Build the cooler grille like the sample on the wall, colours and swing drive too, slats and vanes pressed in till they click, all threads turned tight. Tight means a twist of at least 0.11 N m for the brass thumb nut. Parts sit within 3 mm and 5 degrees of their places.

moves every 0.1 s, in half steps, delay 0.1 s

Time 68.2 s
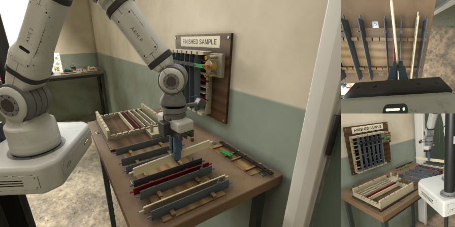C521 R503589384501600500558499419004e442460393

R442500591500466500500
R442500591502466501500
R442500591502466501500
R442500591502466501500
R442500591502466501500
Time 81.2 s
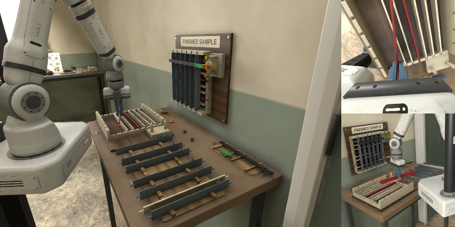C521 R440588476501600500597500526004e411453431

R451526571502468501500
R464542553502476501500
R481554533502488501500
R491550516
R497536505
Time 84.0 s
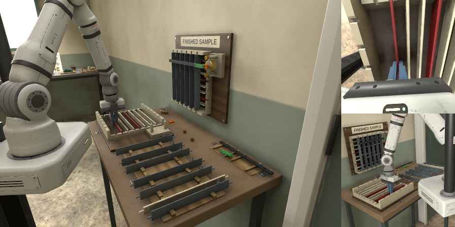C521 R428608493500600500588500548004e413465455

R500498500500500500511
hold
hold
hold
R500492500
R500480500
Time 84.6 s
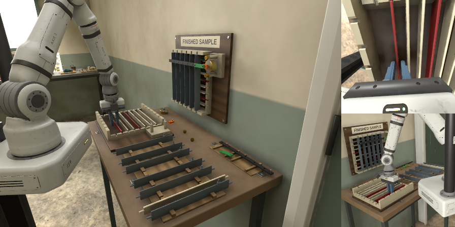C521 R428608493500600500588500548015e413465455

R505466491500502500500
R515456479500508500500
R530460457500516500500
R547480432500524500500
R558496416500530500500
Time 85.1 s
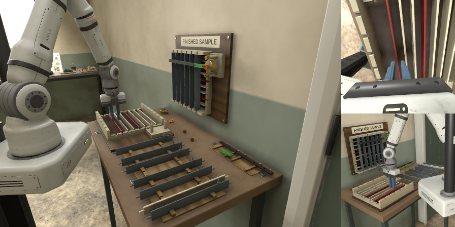C521 R433599487500600501592500540015e412459446

R564500410498534499500
R563498409498534499500
R562500411500532500500
R562500411500532500500
R562500411498532499500
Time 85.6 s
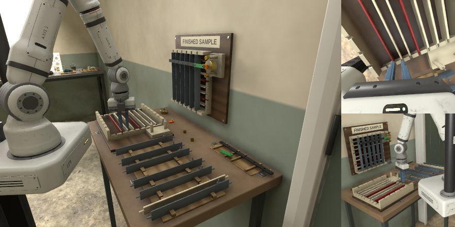C521 R451599460500600501600500508015e422456431

R562500411498532499500
R563500409498532499500
R563500409498534499500
R562500411498534499500
R563500412498532499500
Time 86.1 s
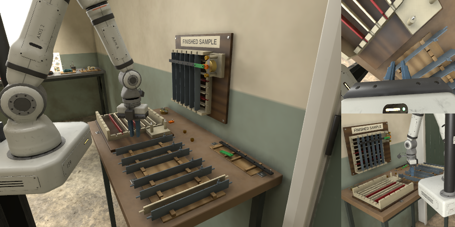C521 R466599438500600501598500481015e429455421

R564500410498532499500
R564500410498532499500
R564500410498532499500
R563500409498532499500
R563500409498532499500
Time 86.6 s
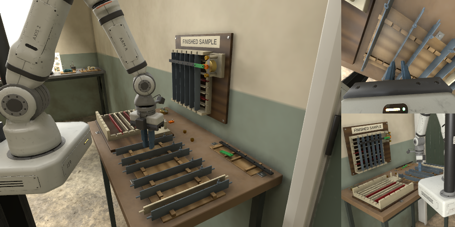C521 R482599414500600501588500452015e437457408

R564500410498534499500
R564500410498534499500
R564500410498532499500
R563500409500532500500
R562500411500532500500
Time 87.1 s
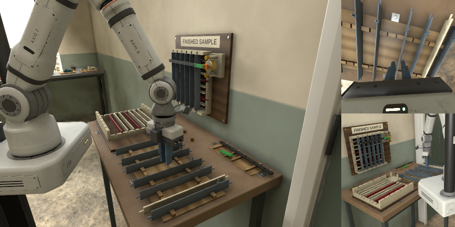C521 R499599390500600500570500428015e445462396

R561500413498532499500
R554502423498528499500
R542508441498524499500
R528512461498516499500
R513516482
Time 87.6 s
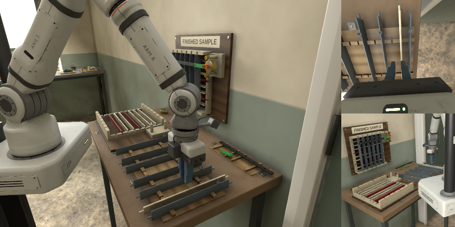C521 R512600370500600500549500413015e453469385

R503514495
R500508500
R500504500
hold
hold
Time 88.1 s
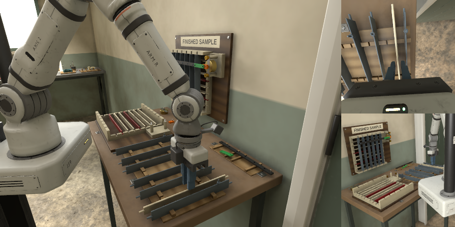C521 R513603368501600500548499412015e455471383

hold
R500510500
R500522500
R500530500502500501500
R500530500
R500524500
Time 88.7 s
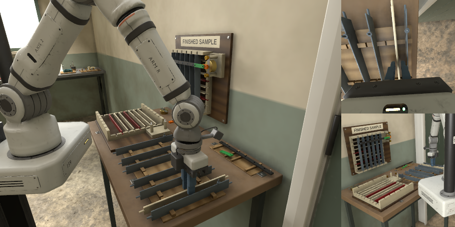C521 R513608368500600500548500412015e458473382

R500516500
R500508500
hold
hold
R497500501
hold
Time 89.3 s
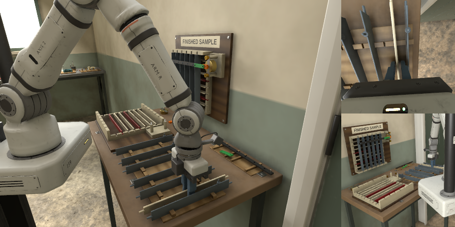C521 R513611368500600500548500412015e460476381

R500500500
R500500500500500500485
R500500500
hold
hold
hold
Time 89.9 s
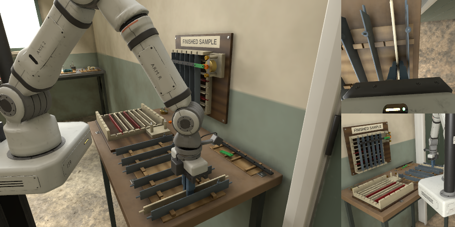C521 R513611368500600500548500412005e460476381

hold
R500498500
R500488500
R500472500
R500446500
R496424502
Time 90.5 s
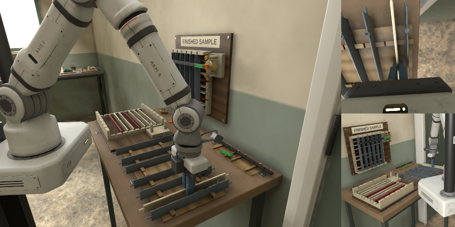C521 R513608368500600500548500412004e459474382

R485414517500496500500
R473420535500488500500
R458448556500478500500
R446476573499472502500
R438492582499468502500
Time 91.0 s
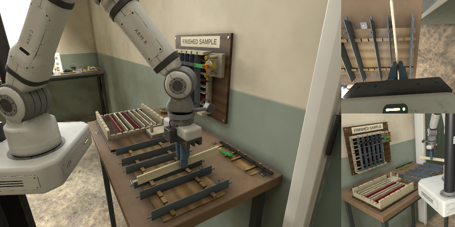C521 R508589375501600500555500417004e445462388

R436498585502468501500
R434500584502468501500
R435500583502468501500
R437500584500468500500
R436500585500468500500
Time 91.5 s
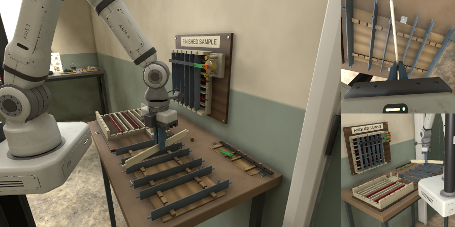C521 R491588398500600500577500437004e434455399

R436500585502468501500
R437500584502468501500
R435500583502470501500
R434498584502470501500
R436498585502468501500
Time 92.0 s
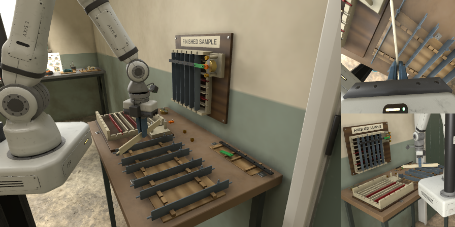C521 R474588421500600499592500462004e424451408

R436500585502468501500
R436500585502468501500
R436500585502468501500
R436500585502468501500
R438500586502468501500
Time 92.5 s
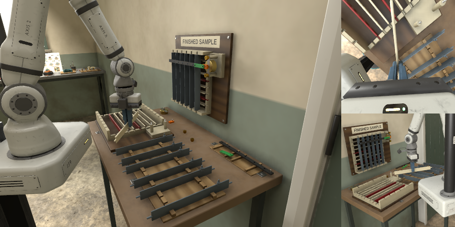C521 R456588444500600500600500491004e415450416

R438498586502470501500
R436500585502470501500
R436500585502468501500
R438500586502468501500
R438500586502468501500
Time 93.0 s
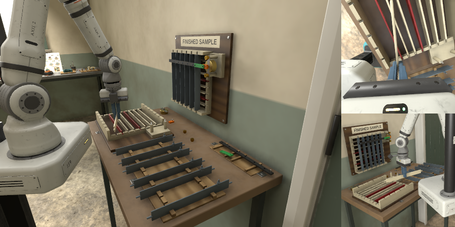C521 R439588467501600500598499520004e409451425

R438502586501468503500
R444518576501472503500
R454538563502476501500
R471550541502486501500
R488552521
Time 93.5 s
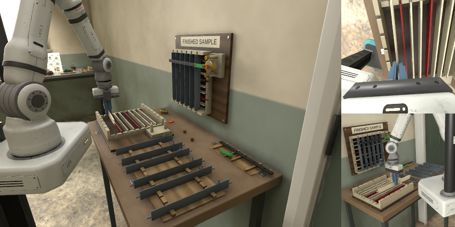C521 R423594488500600500588500547004e406456442

R498540508500500500500
R501526503
R500514500
R500506500
hold
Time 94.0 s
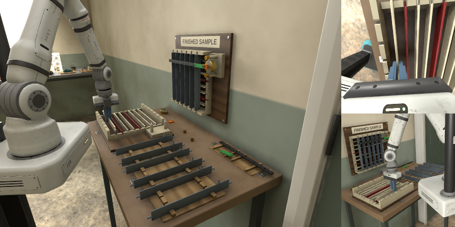C521 R422602490500600500588500548004e408460449

R500500500
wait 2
R500508500
R500514500
R500516500
R501516498
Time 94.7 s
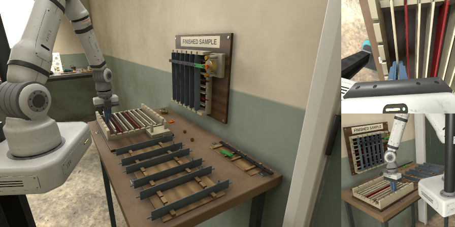C521 R422603490500600500588500548004e408461450

R501516498
R500516500
R500516500
R500514500
R500512500
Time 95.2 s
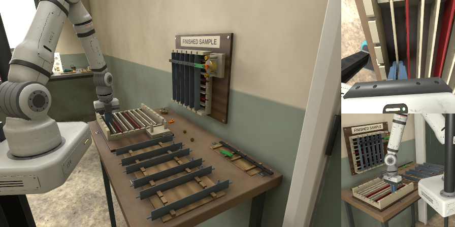C521 R422608490500600500588500548004e410463454

R500512500
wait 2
R500508500
R500504500
R500500500
R500498500
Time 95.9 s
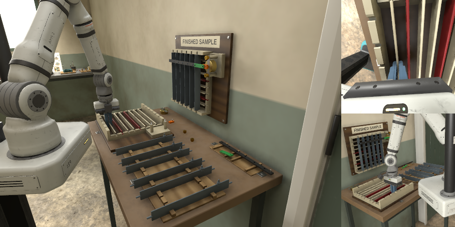C521 R422608490500600500588500548004e410464454

hold
hold
R500498500500500500511
hold
hold
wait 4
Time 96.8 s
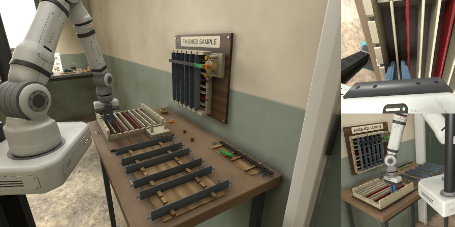C521 R422608490500600500588500548015e410463454

hold
R501492498
R501478498
R505466496500504500500
R511456490500510500500
R522462478500518500500
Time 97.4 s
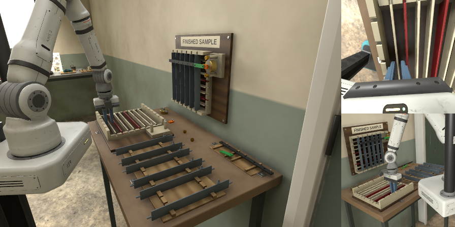C521 R423603489500600500589500546015e409461450

R535482467500528500500
R544496461500536500500
R545500459500540500500
R543500458500538500500
R543500458500538500500
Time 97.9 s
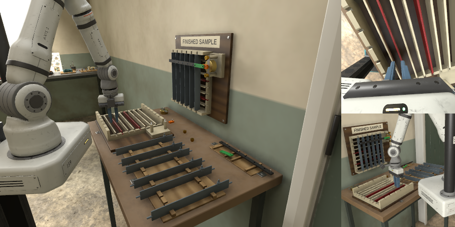C521 R433599480500600501598500518015e412457441

R545500459500538500500
R545500459498538499500
R545500459498538499500
R545500459500538500500
R543500458500538500500
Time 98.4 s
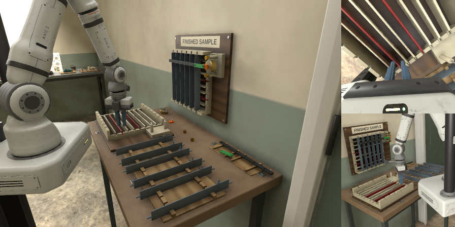C521 R445599469500600501598500483015e418456436

R543500458498538499500
R543500458498538499500
R545500459500538500500
R545500459500538500500
R545500459498538499500
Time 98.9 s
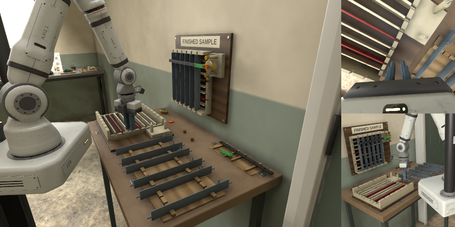C521 R457599457500600501586501449015e425456430

R543498458498538499500
R543498458500538500500
R543500458500538500500
R543500458498538499500
R540502463498534499500
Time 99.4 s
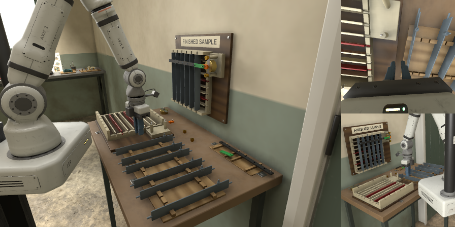C521 R469599446500600501563501422015e431457424

R530508473500526500500
R517512482500518500500
R511516490
R505514496
R503510499
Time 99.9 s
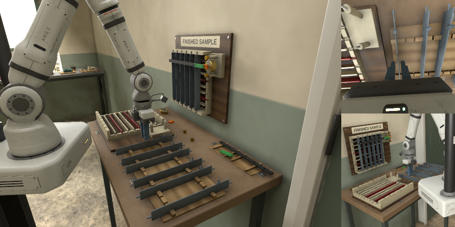C521 R474602440500600500548501412015e436459421

hold
hold
hold
R497512501
R497522501
R498530499
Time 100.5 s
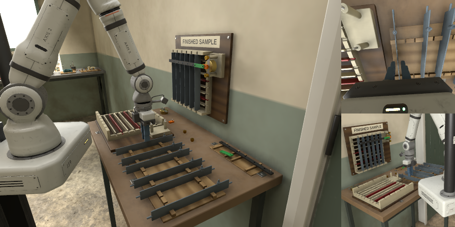C521 R475604440500600500548500412015e438460422

R500530500
R498524499
R500516500
R500508500
hold
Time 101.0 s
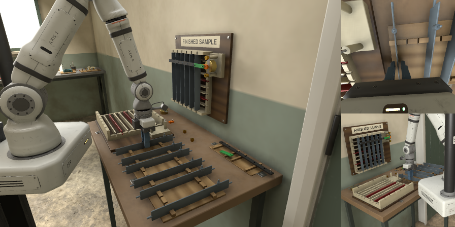C521 R474610440500600500548500412015e444464425

R500500500
hold
hold
hold
R500500500500500500485
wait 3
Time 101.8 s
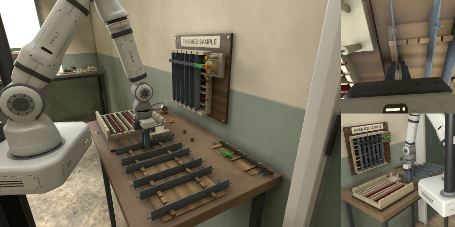C521 R474611440500600500548500412010e444465425

hold
hold
R500492500
R500480500
R500458500
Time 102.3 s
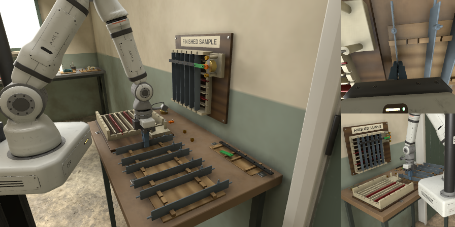C521 R474610440500600500548500412002e444464425

R497432501
R491418516
R478420538
R467440564
R458470584
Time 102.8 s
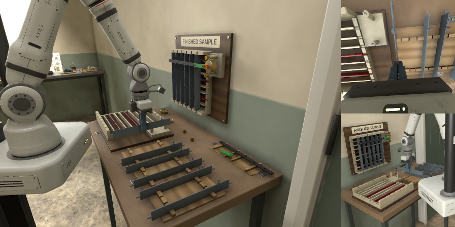C521 R471591445500600500548500412002e428455420

R452492594
R451500596
R451502596
R450502598
R450502598
